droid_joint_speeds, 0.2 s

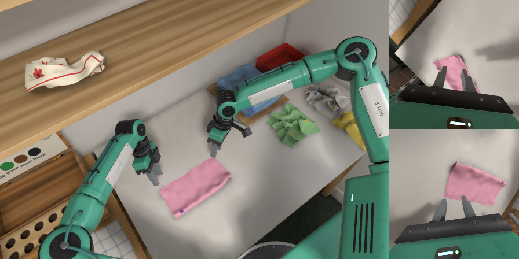R joints 116 22 -119 99 127 -57 29, 553 -11 87, -11 28 -96, -50 82 29, 37. L joints 106 37 -112 87 123 -94 -82, 578 220 88, -40 -5 -91, 74 -61 -29, 37. Torso joints 473. Base. Camera 134 279 938, 52 -26 -81, -53 -84 -7

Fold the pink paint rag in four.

[0.26, -0.19, -0.18, 0.28, -0.22, 0.24, 0.69, 0.66, 0.01, -0.03, 0.04, 0.09, -0.12, 0.13, -0.44, 0.67, 0.006, 0.000, 0.000, 0.00]
